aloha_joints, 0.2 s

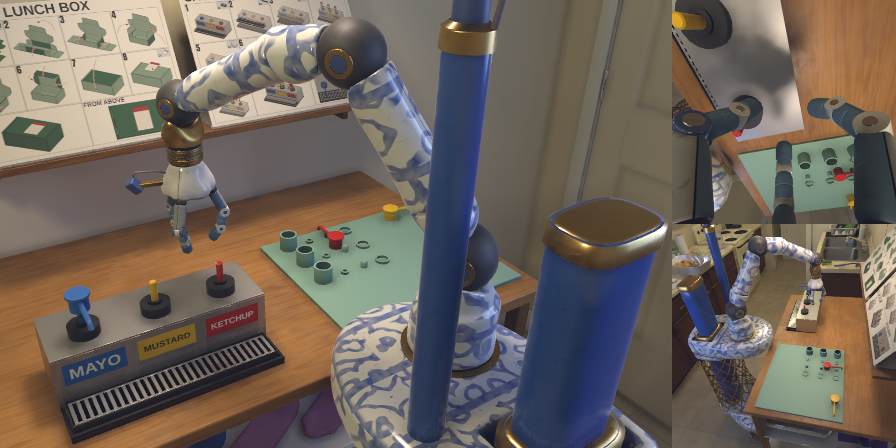R joints -43 25 -12 92 4 63 74, 458 269 199, 1 -2 -100, 72 -69 2, 51, tips 0 -34 146, 29 17 146, -29 17 146. Torso joints 578. Base. Camera -550 630 790, 73 -49 -47, -54 -84 2
[-0.759, 0.444, -0.205, 1.613, 0.074, 1.091, 1.300, 0.36, 0.000, -0.034, 0.146, 0.029, 0.017, 0.146, -0.029, 0.017, 0.146, 0.578, 0.000, 0.000, 0.000]

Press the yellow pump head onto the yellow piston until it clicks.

[-0.645, 0.413, -0.199, 1.691, 0.068, 1.047, 1.067, 0.37, 0.000, -0.034, 0.146, 0.030, 0.018, 0.146, -0.029, 0.017, 0.146, 0.578, 0.000, 0.000, 0.000]
